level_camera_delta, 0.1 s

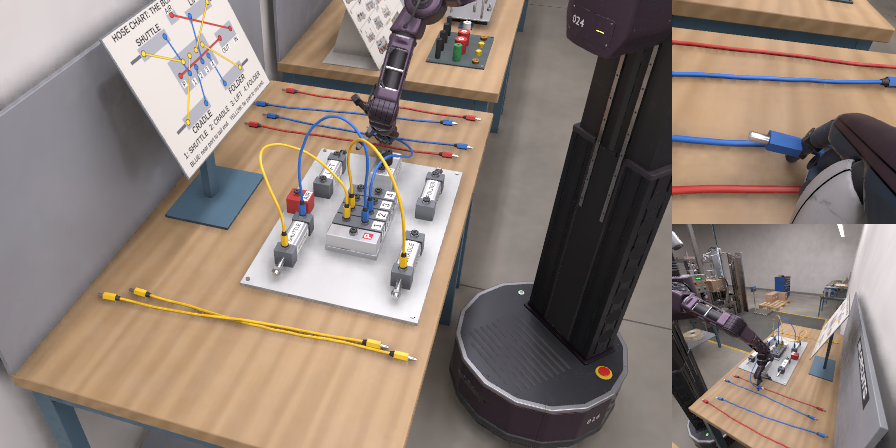R 87 959 1504, -43 88 22, 65 13 75, 59, tips 13 -10 103, 14 85 105, 5 37 62, -8 34 56, -18 32 50. Base. Camera 1839, 0 64 77, 100 1 0

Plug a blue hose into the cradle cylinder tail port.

R498500497500500500497t500500500i499493502m500500500r500500500l500500500 B500500500
